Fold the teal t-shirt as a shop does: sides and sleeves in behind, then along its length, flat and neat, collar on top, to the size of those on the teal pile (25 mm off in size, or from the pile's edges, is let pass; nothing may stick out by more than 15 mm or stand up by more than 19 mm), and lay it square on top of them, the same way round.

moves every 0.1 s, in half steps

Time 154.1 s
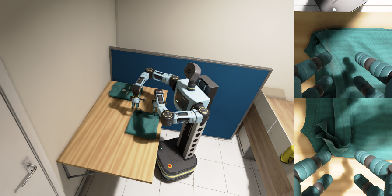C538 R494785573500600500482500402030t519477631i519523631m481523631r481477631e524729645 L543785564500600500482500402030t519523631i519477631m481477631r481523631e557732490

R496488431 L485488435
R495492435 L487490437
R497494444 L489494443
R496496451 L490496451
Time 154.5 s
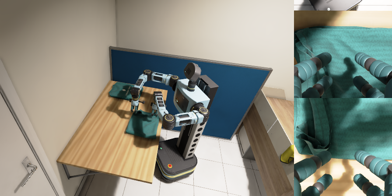C538 R493784563500600500482500402030t519477631i519523631m481523631r481477631e519729635 L540784554500600500482500402030t519523631i519477631m481477631r481523631e559731481

R499496468 L495498467
hold
R502498494 L502500494
hold
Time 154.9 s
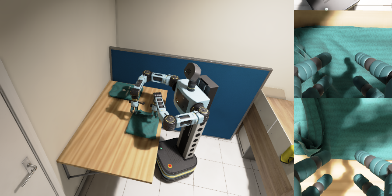C538 R493784560500600500482500402030t519477631i519523631m481523631r481477631e518729632 L540784551500600500482500402030t519523631i519477631m481477631r481523631e560731477

hold
hold
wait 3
R506506499t500505500i500495500m500496500r500505500 L500506504t500495500i500505500m500505500r500494500
R508514499 L497514508
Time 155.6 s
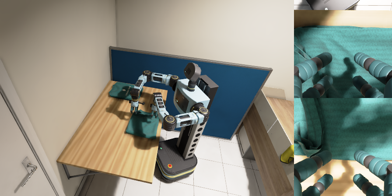C538 R493784559500600500482500402026t519479631i519521631m481521631r481479631e518730632 L539784551500600500482500402025t519521631i519479631m481479631r481520631e560731477

R512524501t500505500i500495500m500496500r500505500 L497524514t500495500i500505500m500505500r500494500
R514530503t500505500i500495500m500496500r500505500 L496530518t500495500i500505500m500505500r500495500
R516534505t500504500i500495500m500496500r500505500 L496536520t500498500i500502500m500502500r500499500
R516538505m500496500e503508508 L498540520t500493497i500511496m500511496r500488495
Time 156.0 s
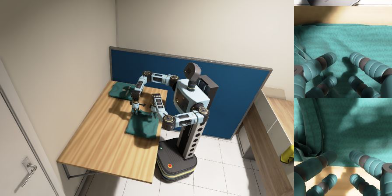C538 R495790560500600500482500402014t519485631i519515631m481517631r481485631e519732632 L538790554500600500482500402016t519516631i519484631m481484631r481515631e559733480

R514540505t500503499i500495499m500496499r500504499 L500542520t500498500i500502500m500502500r500499500
R514540505t500508497i500488496m500489496r500511496 L502542520t500494498i500509497m500509497r500490496
R511538507t500500501i500501500m500499500r500500501 L504540520t500489496i500516493m500516493r500484493
R509536509t500498501i500503501r500498501 L504536518t500502501i500497501m500497501r500504501
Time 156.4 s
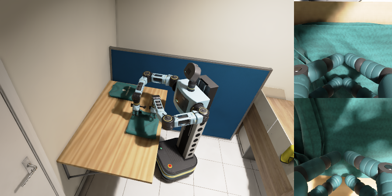C538 R497797561500600500482500402005t519489630i519510630m481511629r481490630e519733634 L538797558500600500482500402000t519508628i519495627m481493628r481505628e559737484

R507530507r500495502 L505532514m500493503r500508503
R506524504 L505526510r500508503
R506514502t500499500m500501501 L503516506i500496502
hold
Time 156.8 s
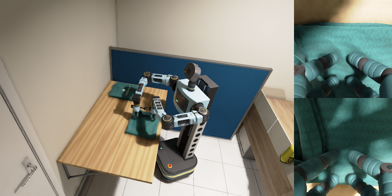C538 R497801562500600500482500402012t519486631i519514631m481514631r481486631e520735635 L538801560500600500482500402012t519514631i519486631m481486631r481513631e559739486

hold
R502500500
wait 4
R504502504 L504502504
R505506512 L505506508
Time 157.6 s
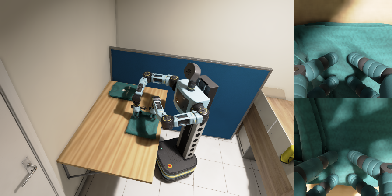C538 R497801563500600500482500402012t519486631i519514631m481514631r481486631e520735635 L538801560500600500482500402012t519514631i519486631m481486631r481514631e558739487

R506508519 L507508515
R506506523 L507508517
R506504523 L506504519
R508502525 L506502521
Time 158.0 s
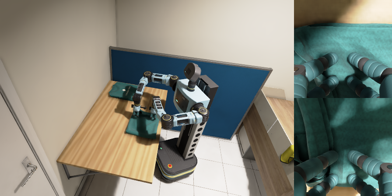C538 R498802566500600500482500402012t519486631i519514631m481514631r481486631e521736638 L539803563500600500482500402012t519514631i519486631m481486631r481514631e558740489

R508502525 L506502521
R508500525 L506502521
R508500525 L506500521
R506500527 L506500521
